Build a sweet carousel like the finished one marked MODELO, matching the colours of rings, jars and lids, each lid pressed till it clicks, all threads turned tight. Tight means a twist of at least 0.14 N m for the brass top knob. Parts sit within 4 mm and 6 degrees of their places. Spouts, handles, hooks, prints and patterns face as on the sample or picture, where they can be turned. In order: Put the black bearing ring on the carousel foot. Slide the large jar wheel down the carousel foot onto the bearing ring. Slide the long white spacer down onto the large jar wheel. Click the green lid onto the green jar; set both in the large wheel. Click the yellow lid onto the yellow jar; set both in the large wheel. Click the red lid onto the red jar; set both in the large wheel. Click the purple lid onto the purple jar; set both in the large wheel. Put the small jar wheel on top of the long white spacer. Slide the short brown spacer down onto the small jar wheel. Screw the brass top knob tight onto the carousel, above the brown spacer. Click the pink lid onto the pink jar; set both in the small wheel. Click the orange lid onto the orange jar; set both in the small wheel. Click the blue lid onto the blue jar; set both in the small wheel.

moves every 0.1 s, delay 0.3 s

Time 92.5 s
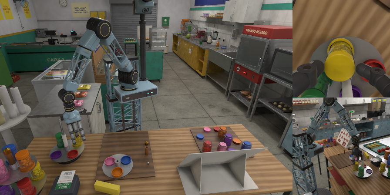C526 R377681491500600500555500416052t500459676i530603673m500535677r470595676e428520538

R569498511501495500500i500510492r500513490
R572501511501492500500i500506495r500510492
R573503511500489500500i500504496
R573504512500487499500i500503497
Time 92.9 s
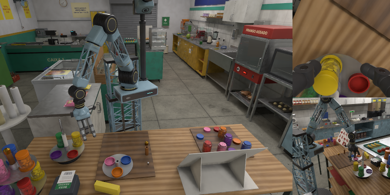C526 R396678494500600499557500418065t500454676i530619662m500543678r470617664e438514543

R573504513500486499500i500502498r500501499
R573505512501484499500
R572505513501483499500e531496507
R572505513500482499500r500502498
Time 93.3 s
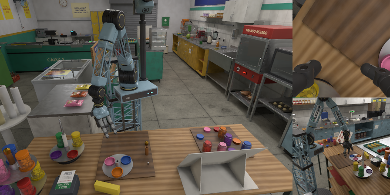C526 R426679499499600500569500428065t500454676i530623658m500543678r470624658e451509549

R572504513500483499500
R572504513500483499500
R573505513500483499500
R573505514500482499500
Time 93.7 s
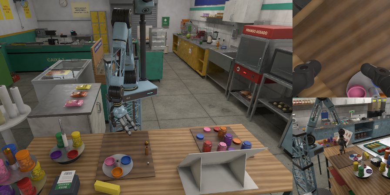C526 R459681504499600500586501449066t500454676i530625657m500543678r470623659e467507552

R573505514500482499500
R572505514500483499500
R573505513500483499500
R573504513501483499500
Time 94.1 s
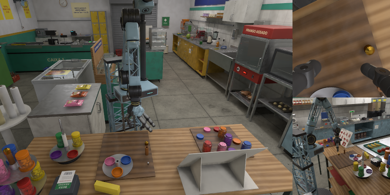C526 R488683510499600500596501471066t500454676i530625657m500543678r470623659e480508554

R573505514501482499500
R572505514500483499500
R572505514500483499500
R572504514500483499500e536511504
